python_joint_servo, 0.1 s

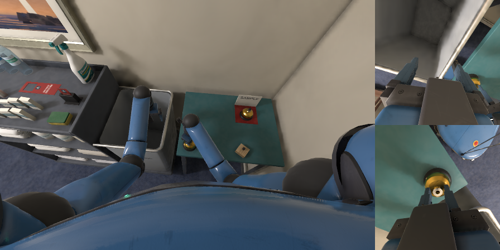R joints -24 3 98 0 -101 157, 420 -60 865, 0 0 -100, -73 68 0, 33. L joints -9 21 85 0 -106 9, 554 144 928, 0 0 -100, 0 -100 0, 94. Torso joints 761. Base. Camera 95 -7 1668, 47 -5 -88, -12 -99 0
right.servo_j([-0.428, 0.050, 1.713, 0.001, -1.763, 2.745])
right.gripper.move(0.033)
left.servo_j([-0.150, 0.364, 1.487, 0.000, -1.851, 0.150])
left.gripper.move(0.094)
torso.move(0.761)
base.move(0.000, 0.000, 0.000)

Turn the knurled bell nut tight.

right.servo_j([-0.427, 0.050, 1.712, 0.001, -1.762, 2.662])
left.servo_j([-0.150, 0.364, 1.486, 0.000, -1.851, 0.150])
